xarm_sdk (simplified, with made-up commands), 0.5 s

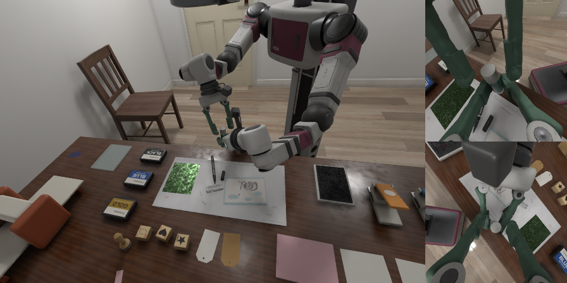R 519 139 918, 4 47 -88, 100 -9 0, 42. L 520 144 868, 0 -82 -58, -100 0 0, 18. Camera 778 627 1347, -30 -69 -66, -86 50 -13
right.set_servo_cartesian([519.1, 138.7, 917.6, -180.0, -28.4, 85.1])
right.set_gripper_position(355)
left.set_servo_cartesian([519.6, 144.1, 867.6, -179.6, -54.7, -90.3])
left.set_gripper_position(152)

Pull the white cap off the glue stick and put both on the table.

right.set_servo_cartesian([518.8, 140.5, 914.9, -180.5, -28.2, 85.3])
right.set_gripper_position(4)
left.set_servo_cartesian([519.7, 144.3, 867.6, -179.6, -54.7, -90.3])
left.set_gripper_position(0)
